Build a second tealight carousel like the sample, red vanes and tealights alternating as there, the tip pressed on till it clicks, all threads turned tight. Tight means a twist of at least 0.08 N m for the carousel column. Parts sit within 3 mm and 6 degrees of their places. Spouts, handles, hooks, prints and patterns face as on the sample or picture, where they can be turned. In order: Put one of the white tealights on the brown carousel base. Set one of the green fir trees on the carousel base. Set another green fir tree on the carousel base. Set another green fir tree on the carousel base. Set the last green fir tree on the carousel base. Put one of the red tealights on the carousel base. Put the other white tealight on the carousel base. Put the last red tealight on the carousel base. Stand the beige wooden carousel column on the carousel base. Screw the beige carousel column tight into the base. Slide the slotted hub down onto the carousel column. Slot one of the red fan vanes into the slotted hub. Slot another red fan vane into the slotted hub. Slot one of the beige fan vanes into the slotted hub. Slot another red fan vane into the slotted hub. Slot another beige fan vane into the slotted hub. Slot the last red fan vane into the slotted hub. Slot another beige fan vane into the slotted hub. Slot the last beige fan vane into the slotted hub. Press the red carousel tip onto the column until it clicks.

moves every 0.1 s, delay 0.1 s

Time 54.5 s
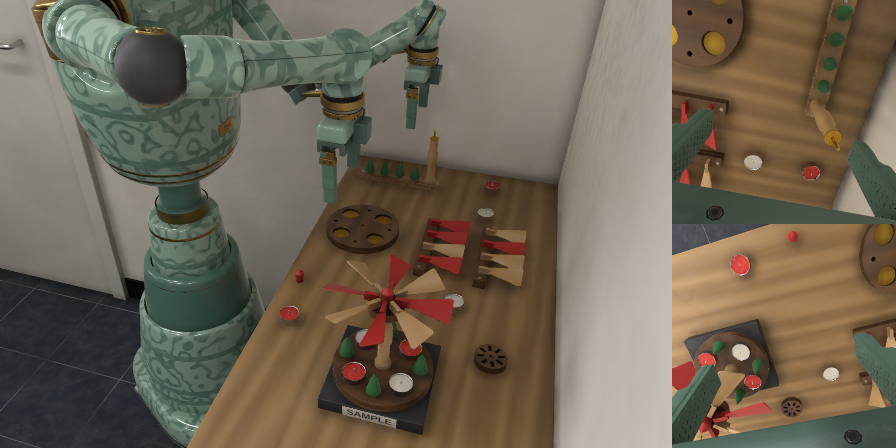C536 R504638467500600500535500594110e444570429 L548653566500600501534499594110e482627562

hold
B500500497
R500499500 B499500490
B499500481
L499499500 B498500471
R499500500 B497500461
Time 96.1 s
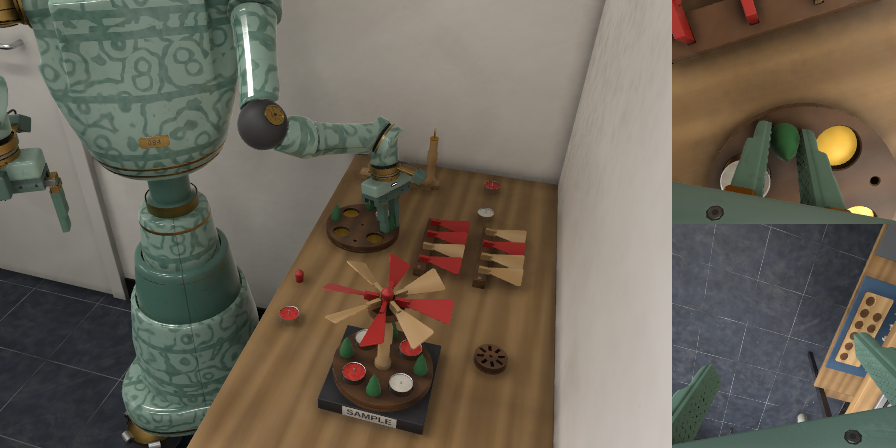C536 R382638432500600500598500521110e318570462 L532705527511599487427500432022e468625499

L500500500500500500509
hold
hold
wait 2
L500488501500500500505
L500477502
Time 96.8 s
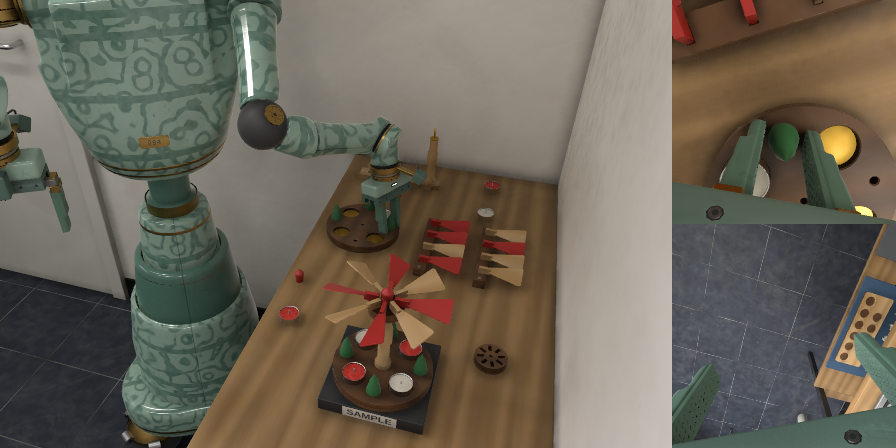C536 R382638432500600500598500521110e318570462 L532704527511599488427500432031e468625499

L500471506500499501500
L500472512501497502500
L501476523501496502500e516491496
L501481533502496503500
L501486546502495503500
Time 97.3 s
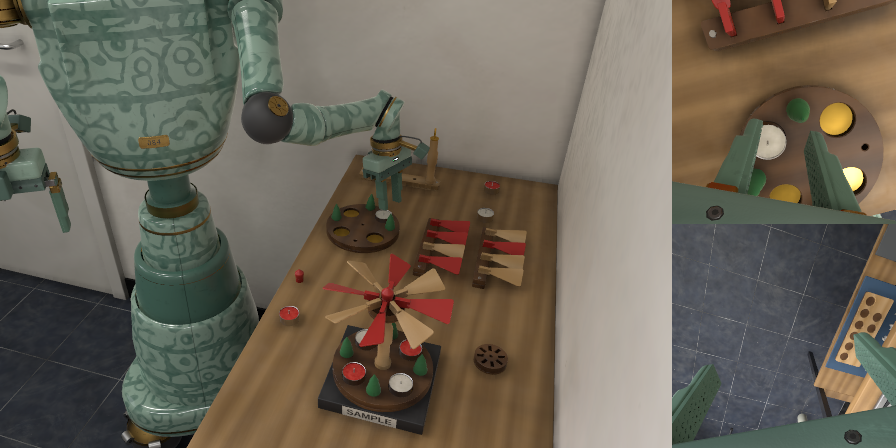C536 R382638432500600500598500521110e318570462 L533691534510599489430499429036e471620496

L501491555503494503500
L501495561503494504500e539513521
L501499562503494504500e541513526
L501501562503494503500e539514532
L501502562503494503500
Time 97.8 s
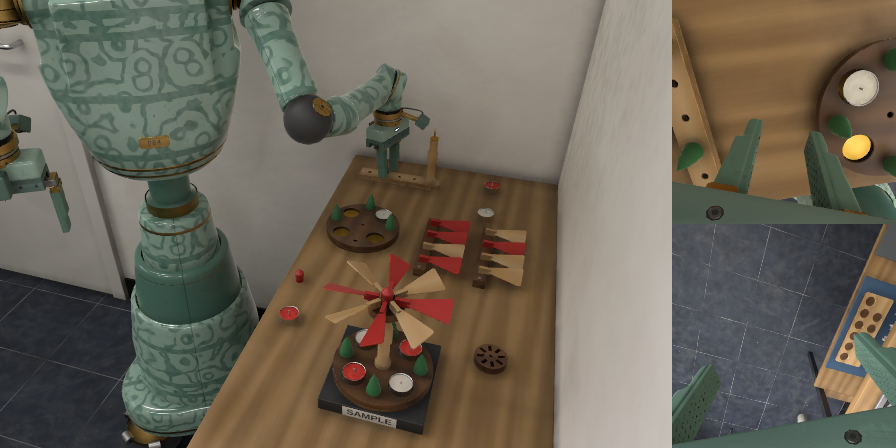C536 R382638432500600500598500521110e317571462 L533688563504600494438498422036e488625505

L501505559503494503500
L501509552503494503500
L500513535503495502500
L499515519502497501500
L499510507
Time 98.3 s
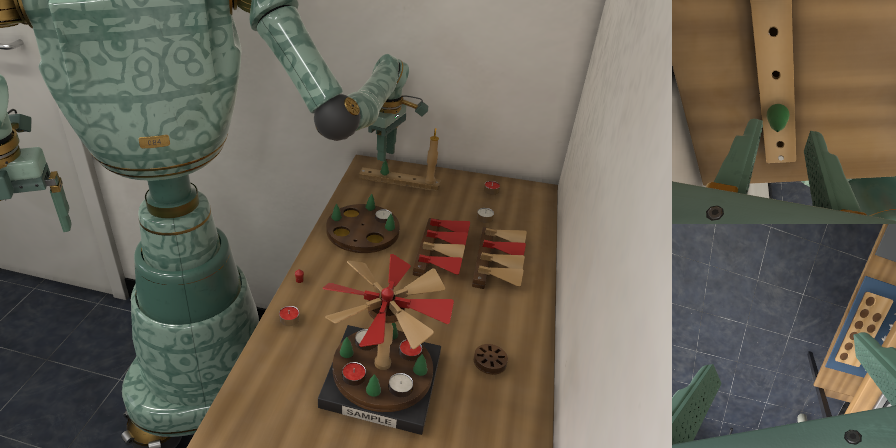C536 R382638432500600500598500521110e317570462 L534692588500600499446499416036e502633523

hold
L500500500
hold
L500503500
L500516499
L500529499501500500500
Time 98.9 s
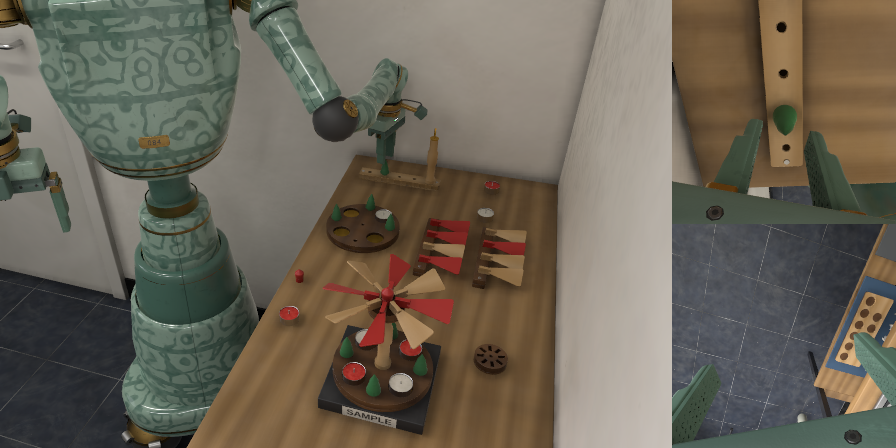C536 R382638432500600500598500521110e318570462 L534696589500600499446499416036e500636525

L500528499
L500518500
L499508500
hold
L500500500
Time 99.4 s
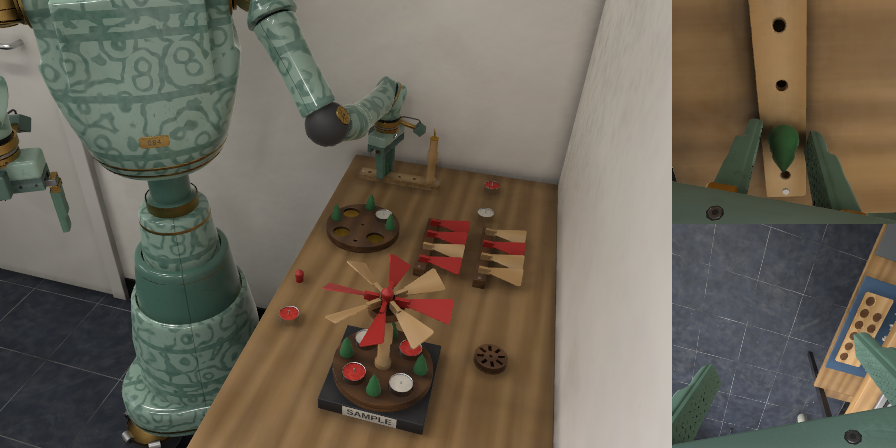C536 R382638432500600500598500521110e318570462 L534705589500600500446500416036e497639527

hold
L500500500500500500476
hold
hold
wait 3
L500492500
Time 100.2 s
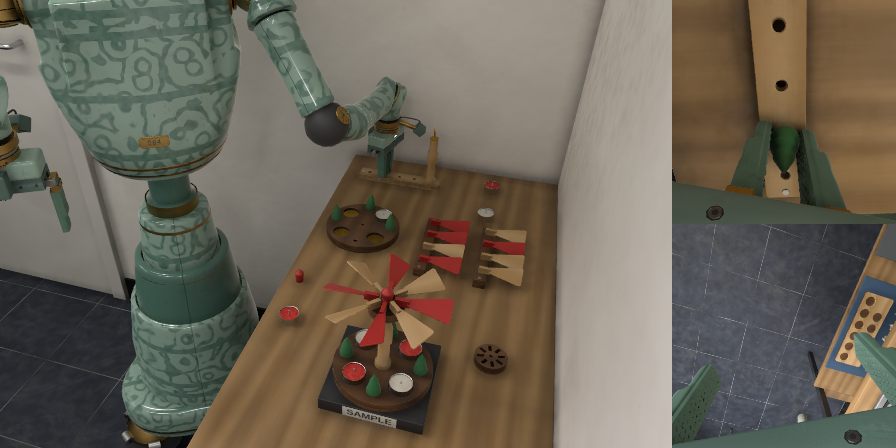C536 R382638432500600500598500521110e318570462 L534705589500600500446500416022e497639527

L500483499
L499474495500499500500
L497469489500498500500e507485483
L494470480500497500500
L491475470500496501500
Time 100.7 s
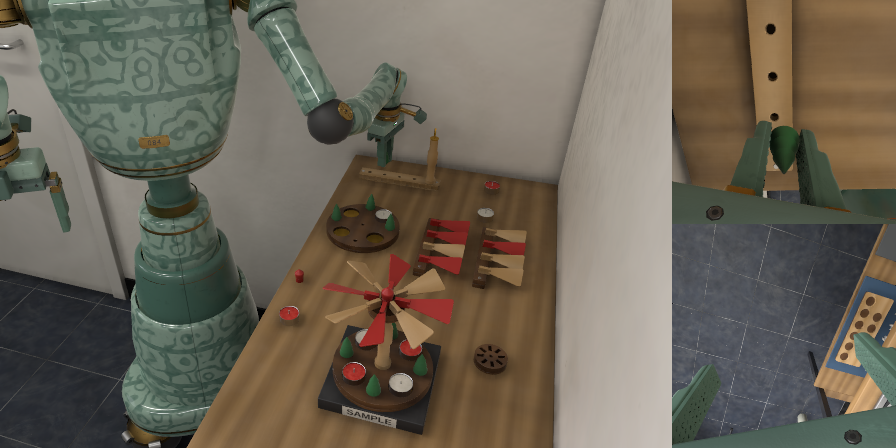C536 R382638432500600500598500521110e318570462 L532693584501600501448501414022e499633519

L488482457499495501500
L485488448499495500500
L483493443500495500500
L483497441500495500500
L483499440499494500500
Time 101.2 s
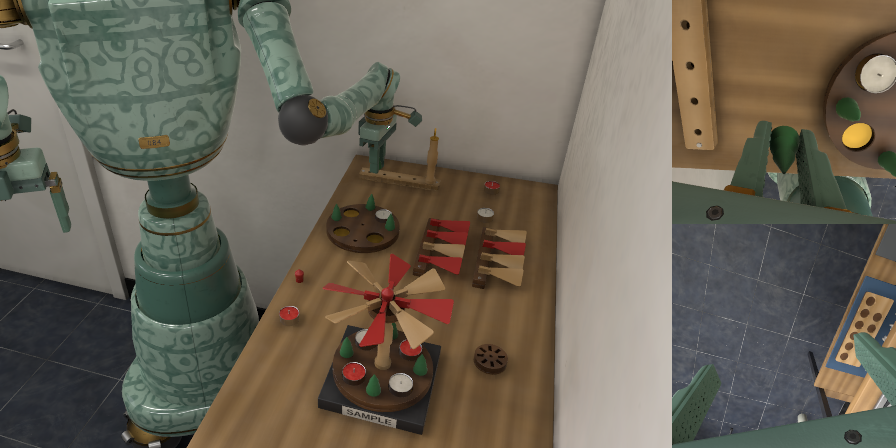C536 R382638432500600500598500521110e318570462 L525687561500600501455501410022e486625504

L482500440499494501500e453475474
L482502440499495501500e453475479
L483504441500495500500e456476485
L484510446500495500500e468473486
L486515453499495500500e483472488
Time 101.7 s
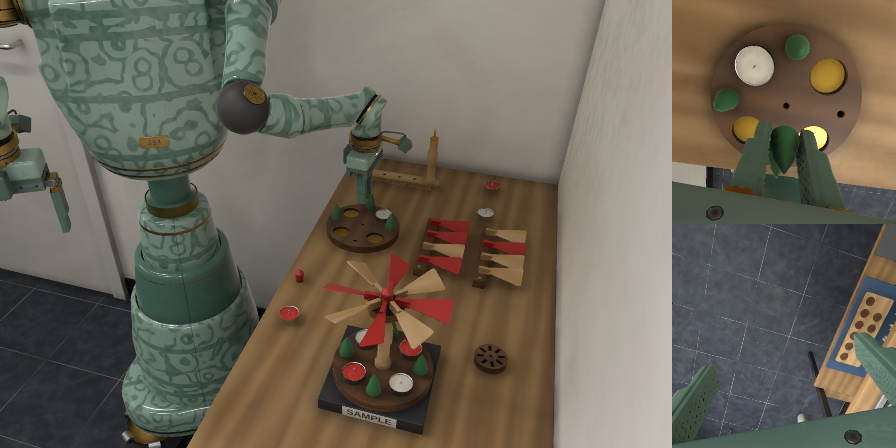C536 R382638432500600500598500521110e318570462 L516688530500600501464501407022e461613491

L490521466499495500500e492485494
L494524479500496500500
L497521491
L499514497
L500507501
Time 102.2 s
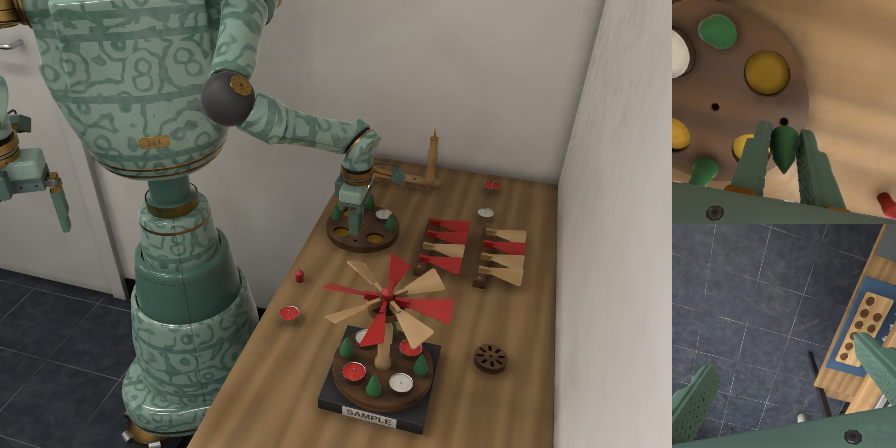C536 R382638432500600500598500521110e318570462 L512699517500600500470500405022e455608489

L500503501
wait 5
L500499501
hold
hold
hold
L500501501500500501500
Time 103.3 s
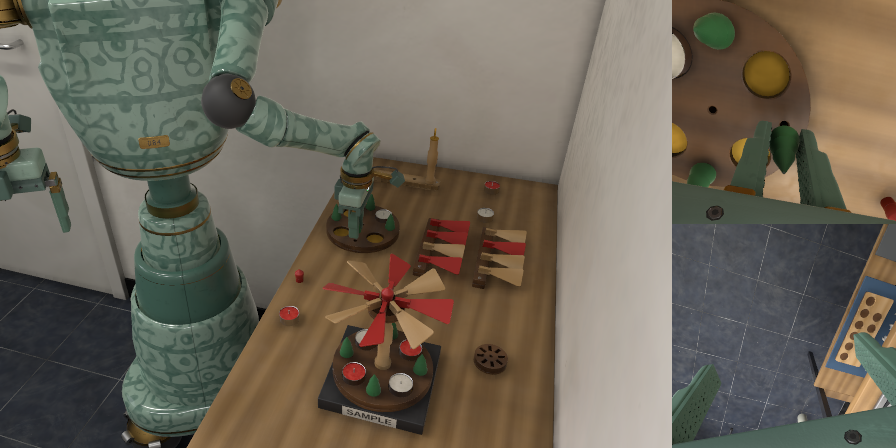C536 R382638432500600500598500521110e317570462 L512700517500600500470500405022e455609490

L499502501500500502500
L499504501500500502500
L500505500
L500505500
L500505500
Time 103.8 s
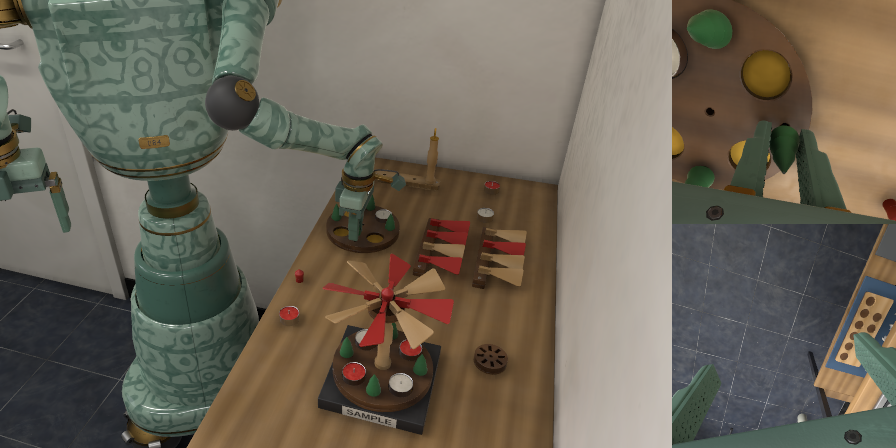C536 R382638432500600500598500521110e318570462 L512702517497600500470500405022e457610490

L500505501
L500506501
L500506500
L499507500
L499508501
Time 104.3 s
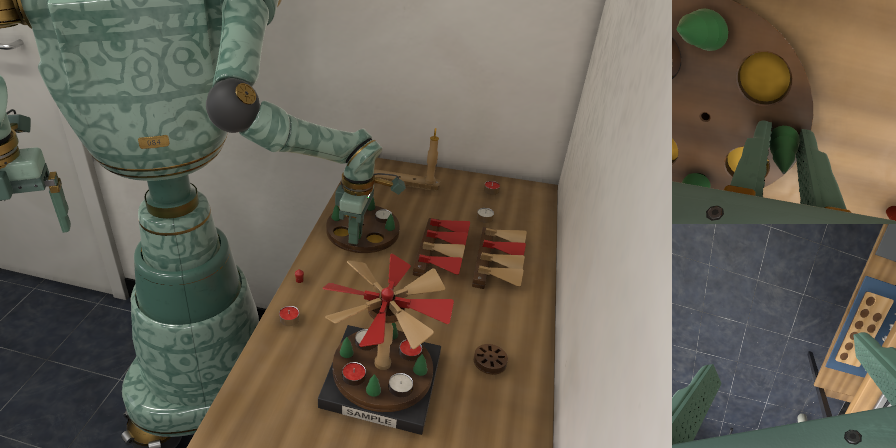C536 R382638432500600500598500521110e317570462 L512704517498600500470500405022e457612491

L499510501
L499509501
L499509501
L501501500500500500500
L500501500500500501500
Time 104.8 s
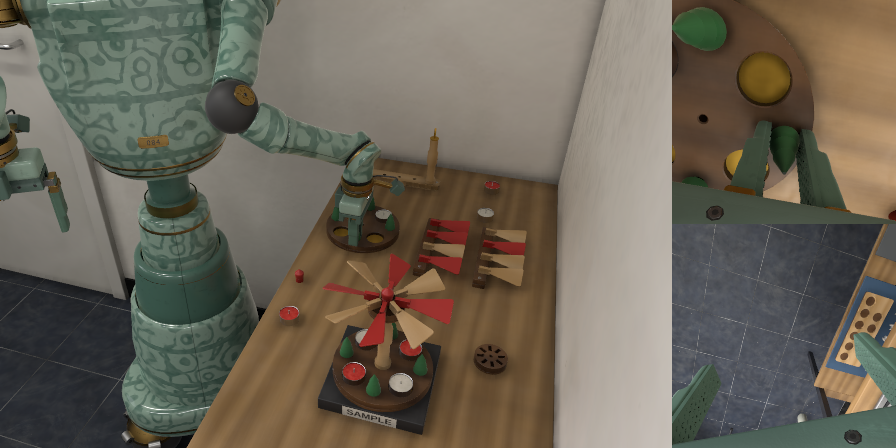C536 R382638432500600500598500521110e317570462 L512705517499600500470500405022e457613491

hold
L500501501
hold
hold
L500500500
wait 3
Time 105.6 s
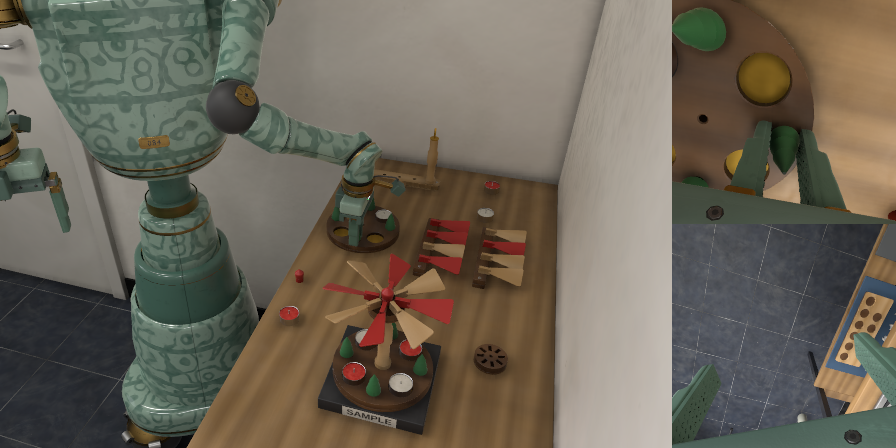C536 R382638432500600500598500521110e317570462 L512705517498600501470500405022e457613491

hold
L500500500500500500510
L500500500500500500509
L500500501
hold
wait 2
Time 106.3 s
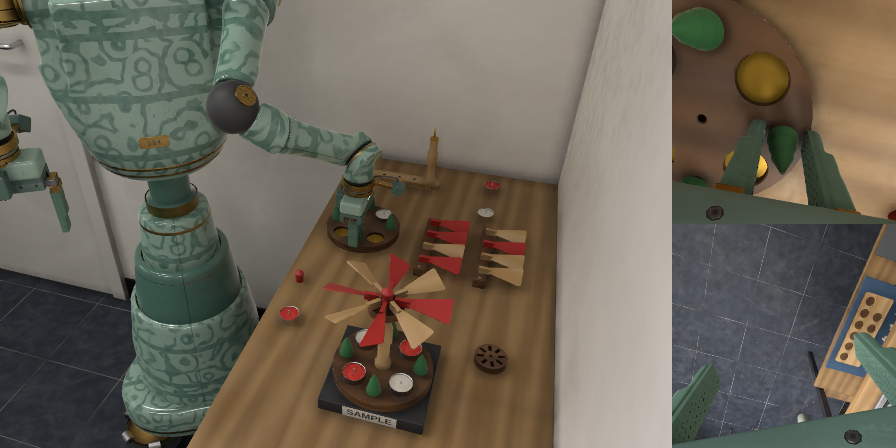C536 R382638432500600500598500521110e317570462 L512705517498600501470500405031e457613491

L500487501500500501519
L499474500500499501500
L495468493499497503500
L490470485499494504500e502466487
L484475473500492506500e501459486
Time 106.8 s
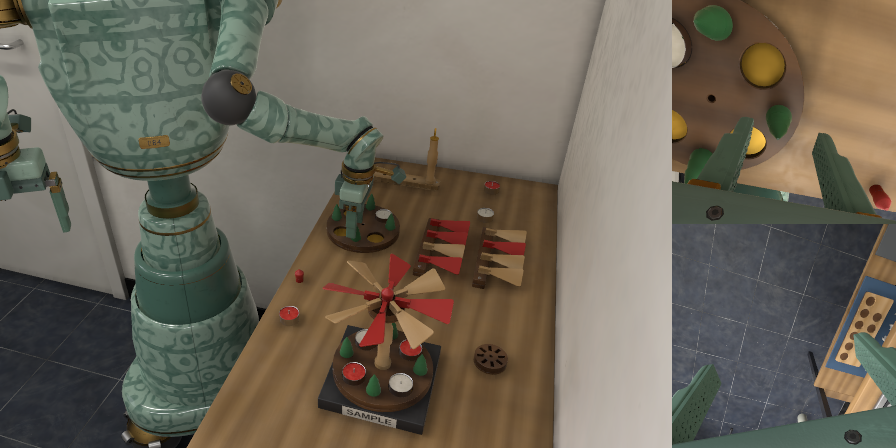C536 R382638432500600500598500521110e318570462 L511695515495600500473499404050e456607489

L478481461500491508500e498457488
L472488451500490509500e494463492
L468492444500489509500e489471496
L466496442500489510500e491478498
L465499441500488510500e495484499
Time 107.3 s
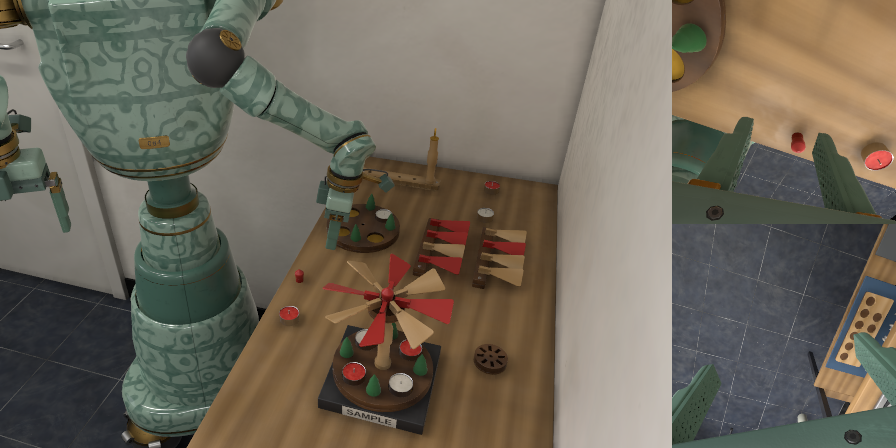C536 R382638432500600500598500521110e318571462 L497688492482598498491496400050e453588484

L467503443501488510500e500491499
L468507446501489510500e502501500
L473513454501490509500e504511501
L478519465501491507500e508519501
L486525479501493506500e511524502
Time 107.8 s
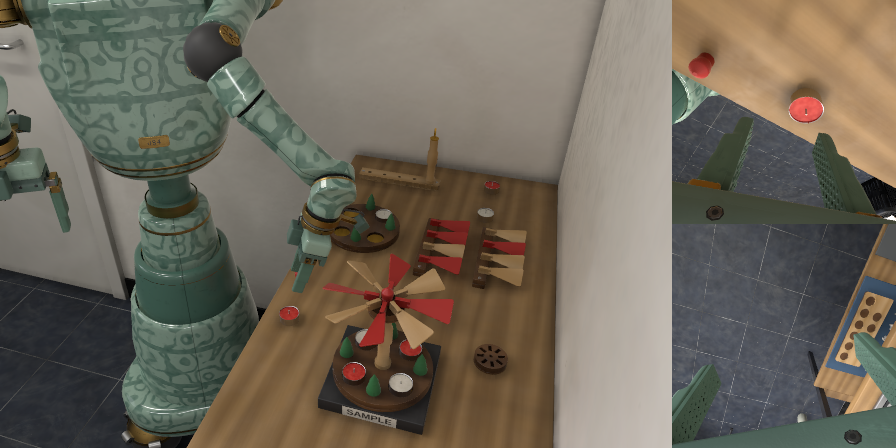C536 R382638432500600500598500521110e318570462 L481692465467594495511499401050e452586484

L493526490500495504500
L498518497
hold
hold
hold
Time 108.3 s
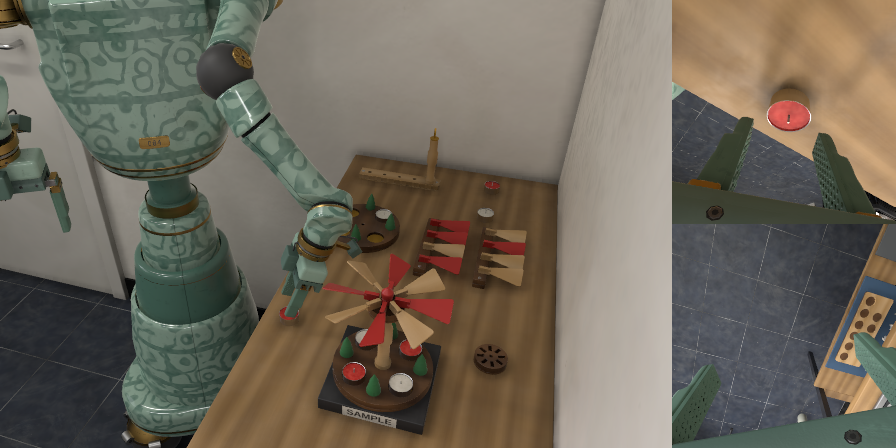C536 R382638432500600500598500521110e317570462 L478700460463593494516500401050e456594485

L501509500
L501517499
L501517500500499500500
L500510500
L500504500
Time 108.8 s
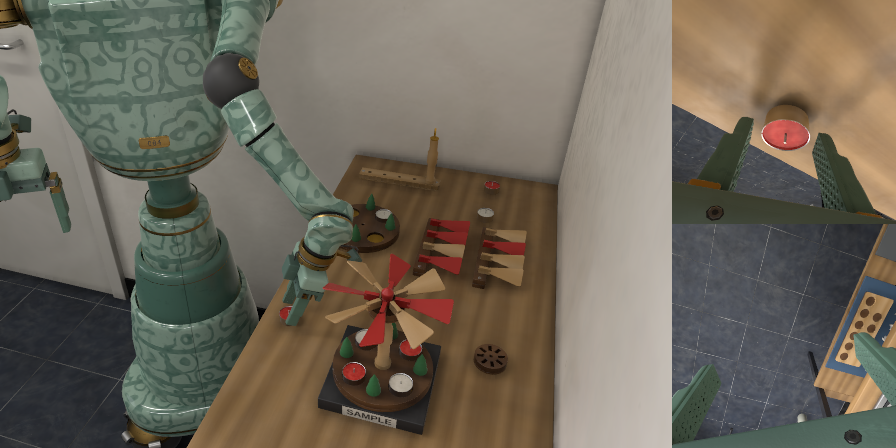C536 R382638432500600500598500521110e317571462 L479706460463593494517500402050e458600486

hold
hold
L500500500500500500484
hold
hold
hold
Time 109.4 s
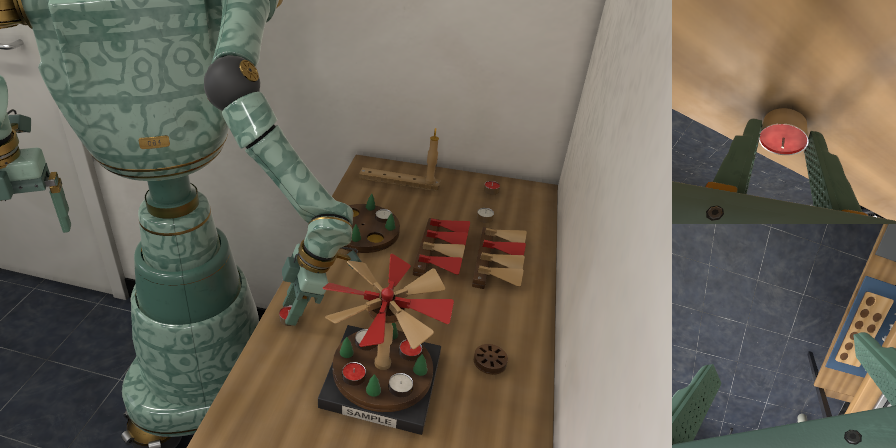C536 R382638432500600500598500521110e317570462 L479707460463593494517500402036e458600486

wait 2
L502489502
L504479506
L510473514
L518473525
L527477536500499500500e513478496
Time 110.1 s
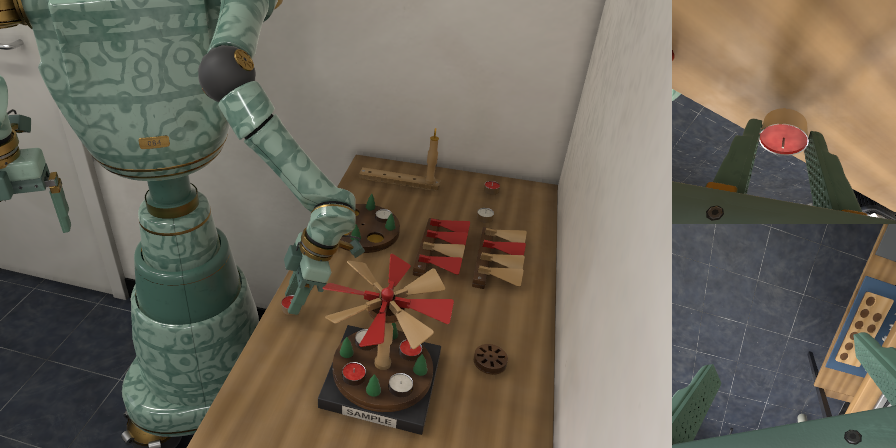C536 R382638432500600500598500521110e318571462 L482698464463593493517500402036e457592484

L533482545e523483497
L536488550500499500500e530490499
L538491551501499500500
L538493551501499500500e531504503
L537494551e527516506
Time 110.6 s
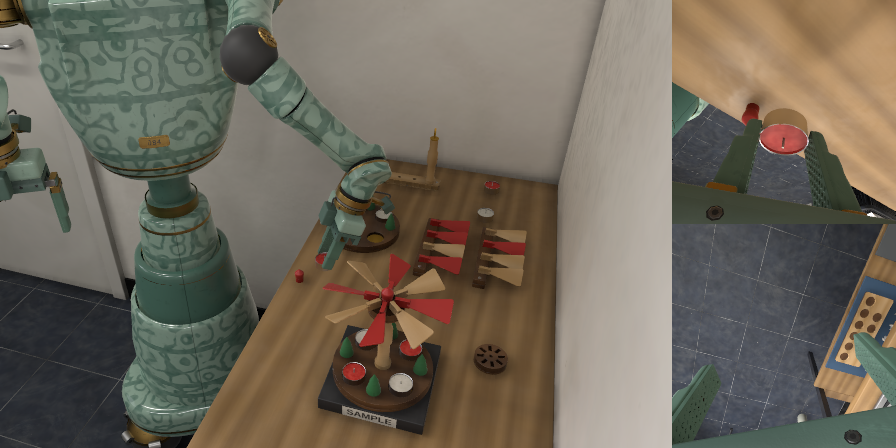C536 R382638432500600500598500521110e318570462 L497691485463593492519499402036e468587483

L537496552500499500500e528519508
L537497551
L535503548500499500500
L530510542501499500500
L522518531501499500500
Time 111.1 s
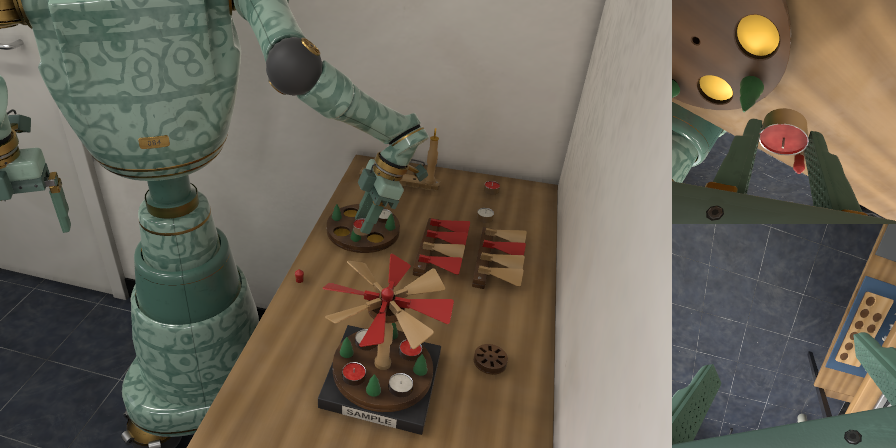C536 R382638432500600500598500521110e317570462 L517689511463593491521499402036e486594488

L513523520
L506521509
L502515503
L500508500
Le496507501
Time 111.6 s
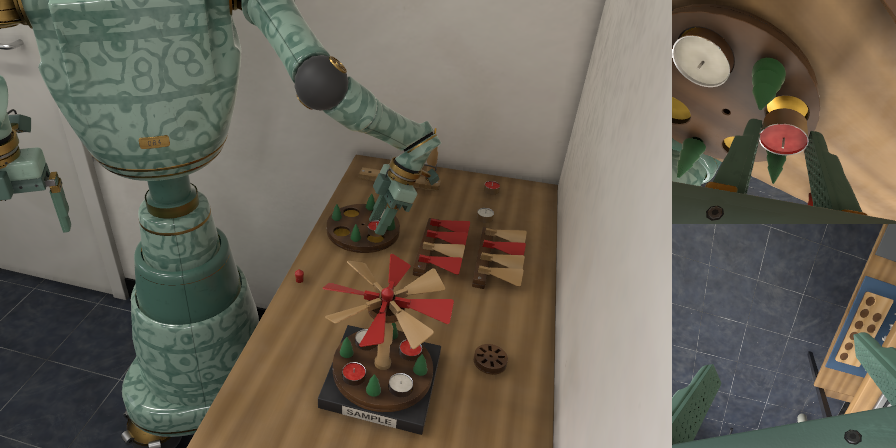C536 R382638432500600500598500521110e317570462 L524700520463593492522500402036e495604495

hold
hold
L500500500
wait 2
L499501500
L499502500
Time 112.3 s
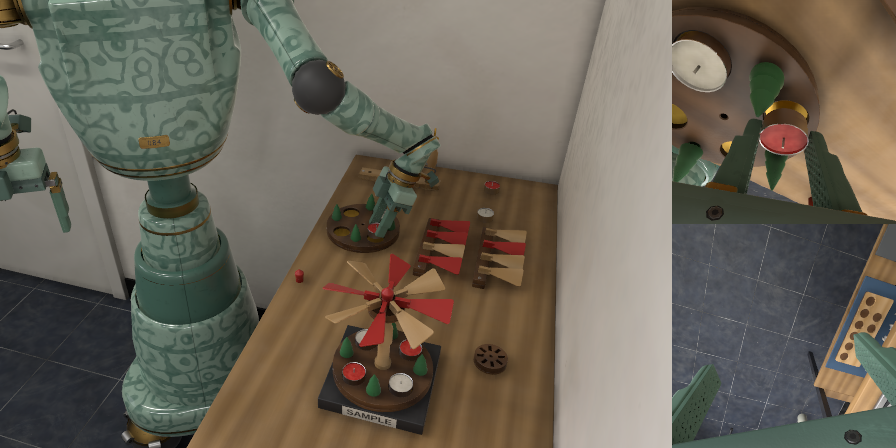C536 R382638432500600500598500521110e318570462 L524700520463593492522500402036e494605495

L499504500
L500505501
L500506501
L500506500
L500505500e497508502
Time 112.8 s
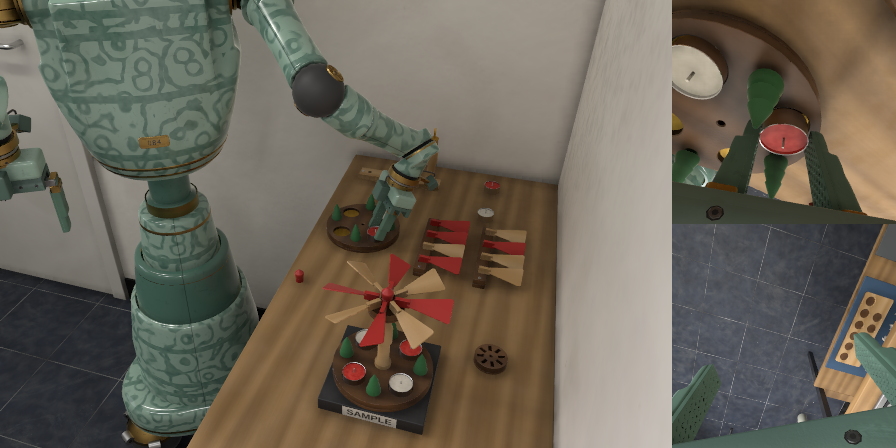C536 R382638432500600500598500521110e318570462 L523703520463593492522500402036e494607496

L500504500e496509502
L500503500
L500499500
hold
hold
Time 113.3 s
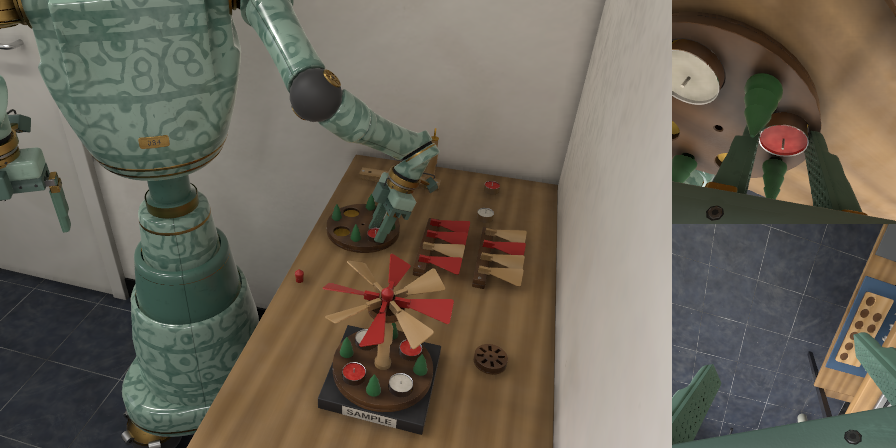C536 R382638432500600500598500521110e317570462 L524704520463593492522500402036e493610496

hold
hold
hold
L500500501500500500507
hold
hold
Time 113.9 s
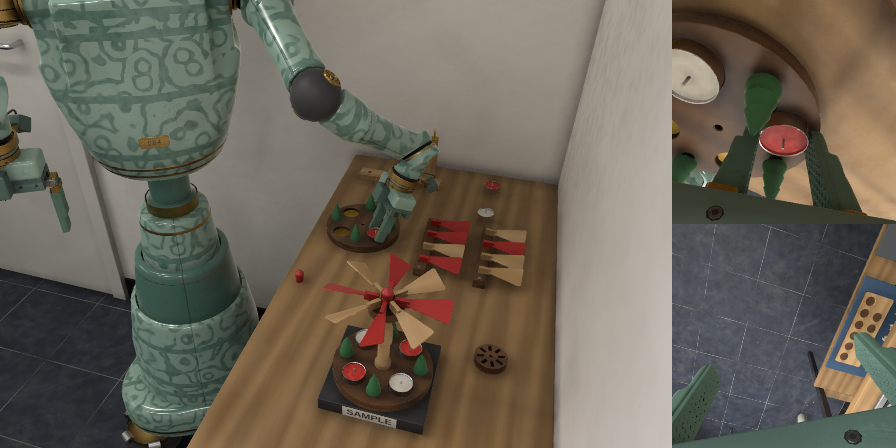C536 R382638432500600500598500521110e317570462 L524704520463593492522500402036e493609496

hold
hold
hold
L502486501501498499506
L505472502503495497500
L515468505505493495500
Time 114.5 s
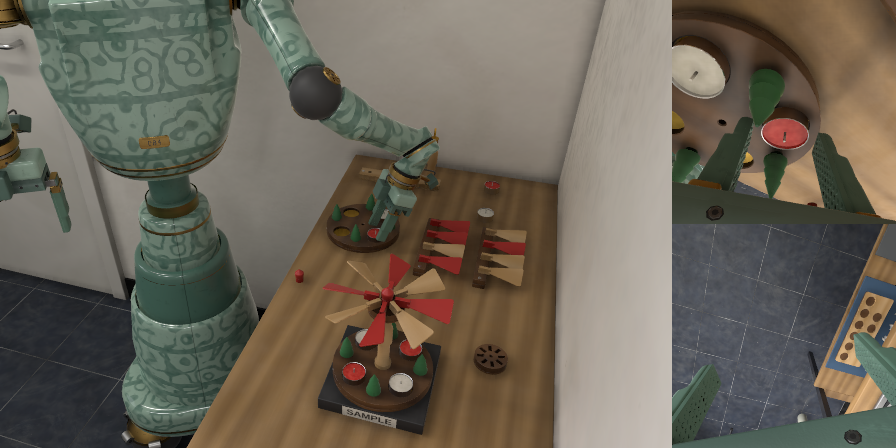C536 R382638432500600500598500521110e317571462 L524700520465593492524501403049e492608495

L525472510507491494500
L539479515508488493500e515492504
L550486518508486491500
L557492521509485490500
L561496523509485489500
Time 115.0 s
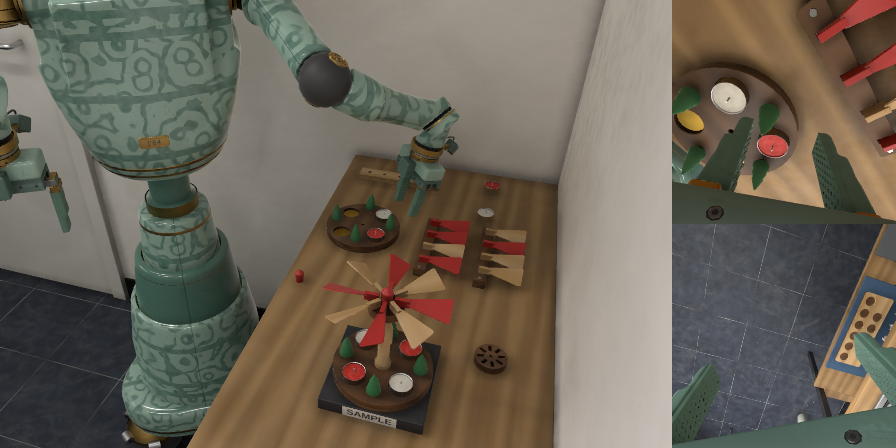C536 R382638432500600500598500521110e317570462 L546688528480598500546510412049e499603497

L564499524509484488500
L565501524508483487500
L564505523507483486500
L561509522506484486500
L552515519505486487500
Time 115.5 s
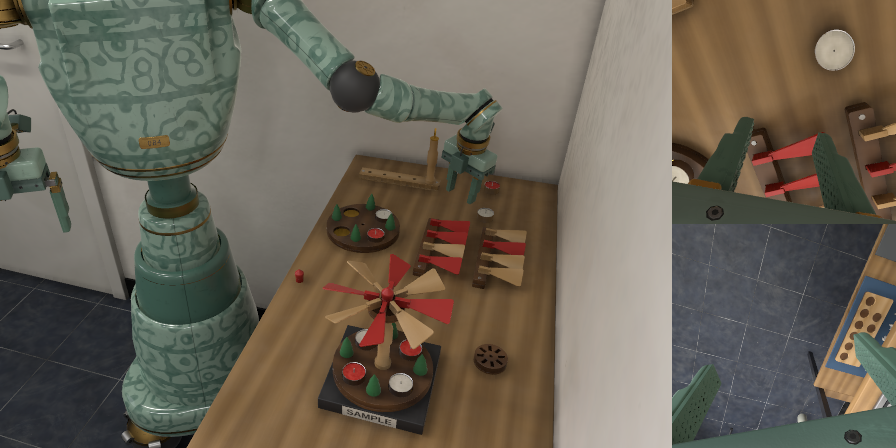C536 R382638432500600500598500521110e317570462 L576689538498599511570509429049e510611509

L541521515503488489500
L525525510502491491500
L512526505501494493500
L504518501500497496500
hold
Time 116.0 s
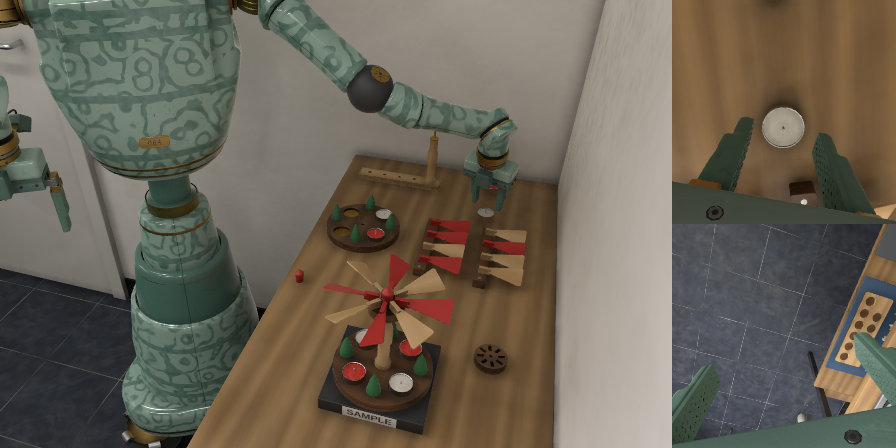C536 R382638432500600500598500521110e317570462 L591700544511598517581501442049e518619525

hold
hold
hold
L499508500501500499500
L499516500
L499516501
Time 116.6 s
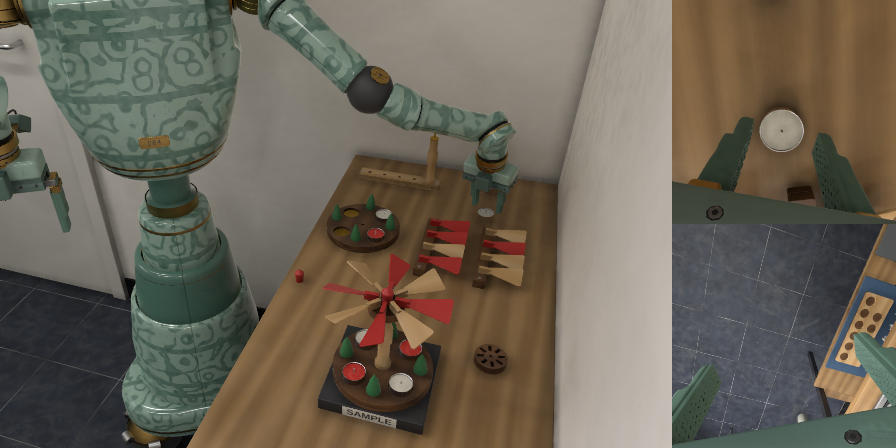C536 R382638432500600500598500521110e317570462 L591703544512598517582500442049e518621528

L500510501
hold
L500501500
hold
hold
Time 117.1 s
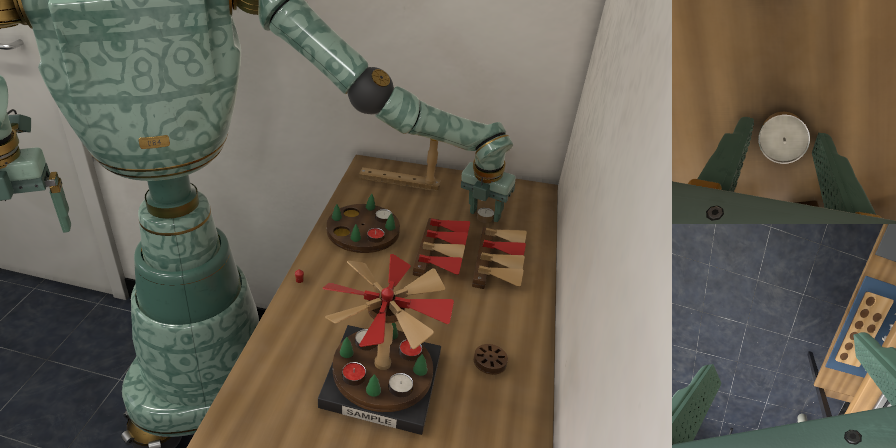C536 R382638432500600500598500521110e317570462 L591707544513598517582500442049e519622531

L500500500500500500485
hold
hold
L499499501
hold
hold
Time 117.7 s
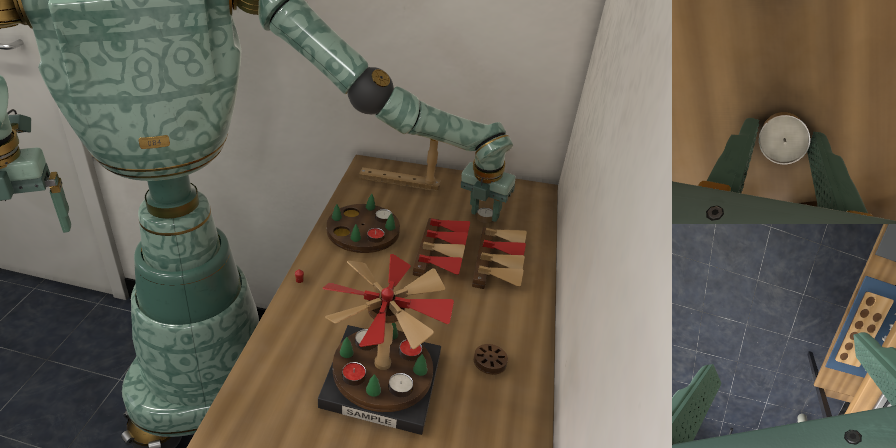C536 R382638432500600500598500521110e317570462 L591707544513598517582500442037e519622530

hold
hold
L498486500499494500500
L494472498498487500500
L482466495497480500500
L470467493497475501500
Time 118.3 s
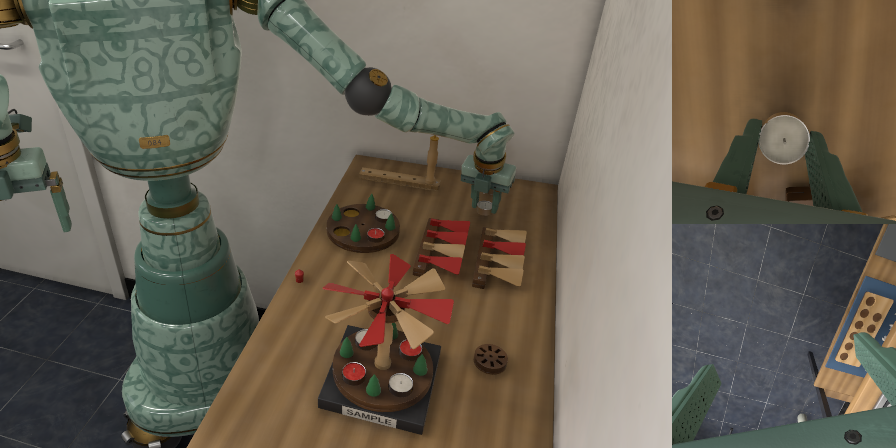C536 R383638432500600500598500521110e318570462 L590700543511598516588498453037e517620525

L454473490496470501500e472483454
L442480488496466501500
L434488486497463502500
L431493486498462503500
L430496485499461503500
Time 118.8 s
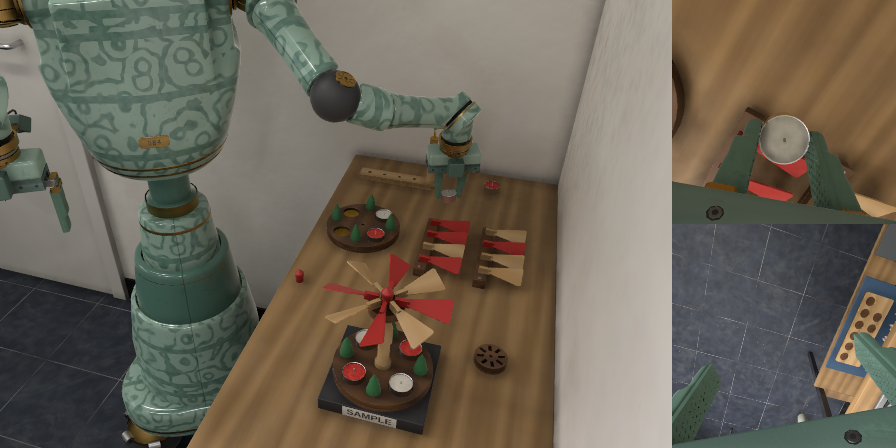C536 R382638432500600500598500521110e318570462 L562689538501599513600498509037e501613503

L430497485500461503500
L430497485500461504500e455488478
L430498485501462504500e455487481
L431502486502462504500e453490486
L434508486502463504500e454495492
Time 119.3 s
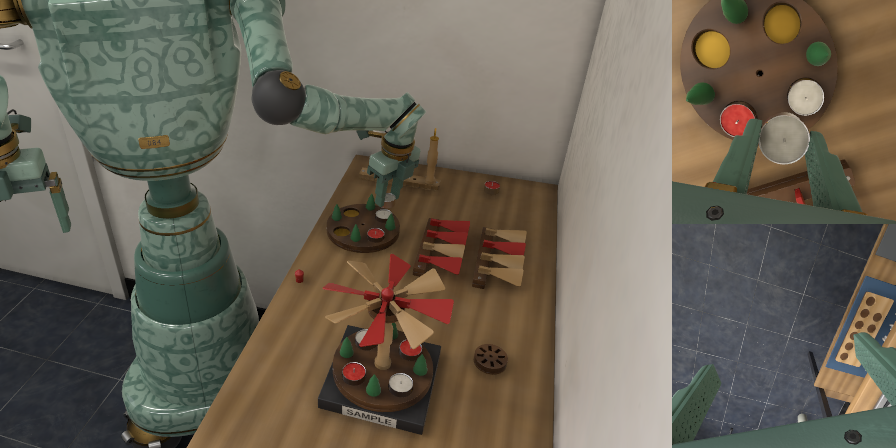C536 R382638432500600500598500521110e318570462 L526688530489599509571501570037e477608490

L445516489503467504500
L459524492503473504500
L477526495502482503500
L490522498501490502500
L497513500500496501500
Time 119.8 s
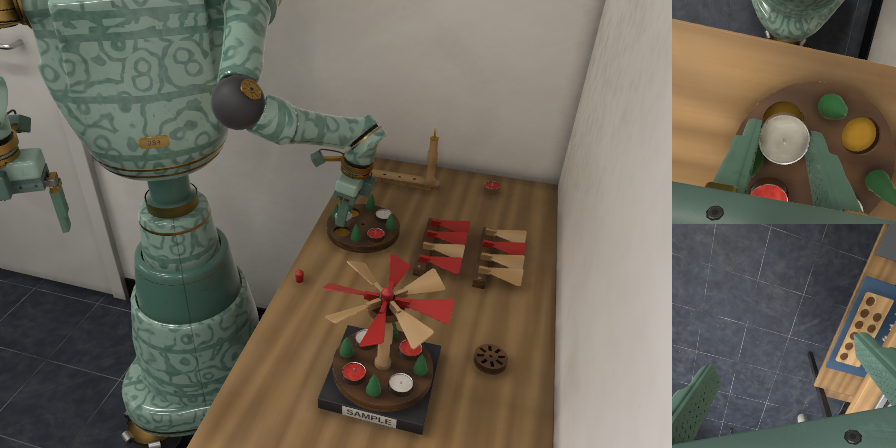C536 R382638432500600500598500521110e318570462 L505698525481598507531499595037e459610490

hold
hold
L500500500
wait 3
L500501502
L501502502
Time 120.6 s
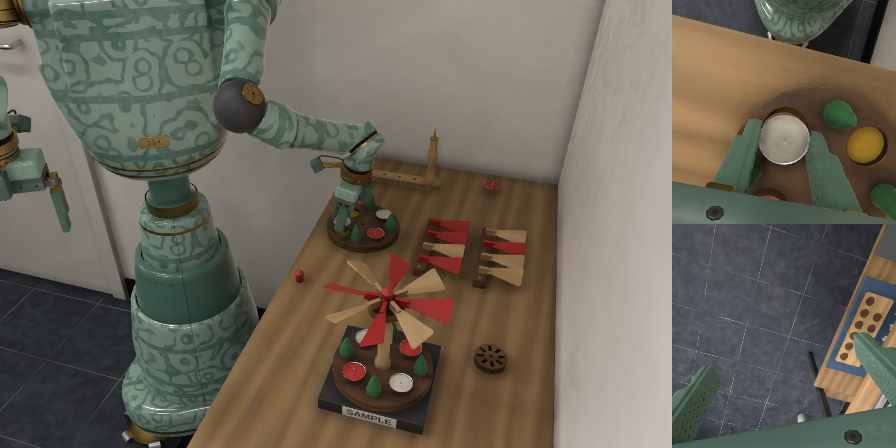C536 R382638432500600500598500521110e317570462 L505700526480598506530500596037e460612491

L501504502
L500505501
L499506501
L499506500
L500505500
